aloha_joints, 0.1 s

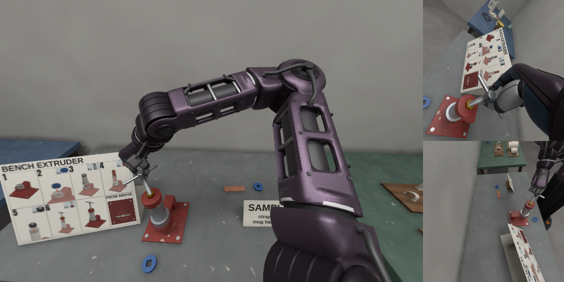R joints 128 44 -110 126 88 -55 51, 430 -46 328, 0 0 -100, 82 57 0, 6, tips 14 26 104, 14 51 106, 6 38 52, -8 36 47, -18 35 43. Torso joints 639. Base. Camera 122 -53 615, 65 -47 -59, -58 -81 0
[2.240, 0.762, -1.915, 2.194, 1.541, -0.958, 0.894, 0.07, 0.014, 0.026, 0.104, 0.014, 0.051, 0.106, 0.006, 0.038, 0.052, -0.008, 0.036, 0.047, -0.018, 0.035, 0.043, 0.639, 0.000, 0.000, 0.000]

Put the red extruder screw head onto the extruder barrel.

[2.234, 0.763, -1.918, 2.203, 1.527, -0.955, 0.905, 0.00, 0.016, 0.041, 0.099, 0.016, 0.036, 0.100, 0.006, 0.038, 0.052, -0.008, 0.035, 0.047, -0.018, 0.035, 0.043, 0.639, 0.000, 0.000, -0.001]
